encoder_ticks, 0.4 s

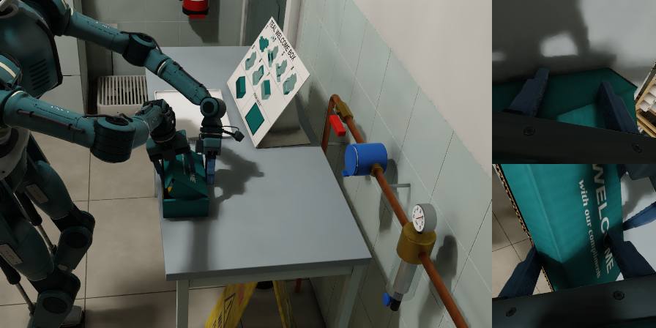R joints 84 19 -109 98 64 -67 -10, 465 -28 874, 28 4 -96, 95 12 28, 77. L joints 63 16 -83 55 102 -55 31, 553 7 824, 0 -58 -81, 10 -81 58, 60. Torso joints 439. Base. Camera 561 -1388 1948, 5 80 -60, 100 -1 7
3004,2263,812,3164,2778,1286,1939,77,2765,2232,1107,2670,3207,1417,2399,60,439,0,0,2048

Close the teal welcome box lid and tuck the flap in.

2991,2243,838,3082,2907,1258,1833,69,2766,2231,1107,2669,3210,1412,2395,60,438,0,0,2048
